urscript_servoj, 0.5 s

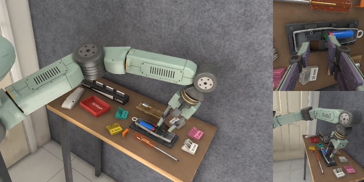R joints 36 111 100 63 73 111 105, 498 -507 873, 13 32 -94, 35 87 35, 30. Torso joints 543. Camera -137 -468 1406, 83 12 -55, 20 -98 9
servoj([0.6205, 1.9331, 1.7381, 1.1075, 1.2656, 1.9322, 1.8367])
rq_move(192)
set_torso([0.543])

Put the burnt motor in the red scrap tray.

servoj([0.3381, 1.9940, 1.6516, 1.3946, 1.1578, 1.8528, 1.4807])
rq_move(205)
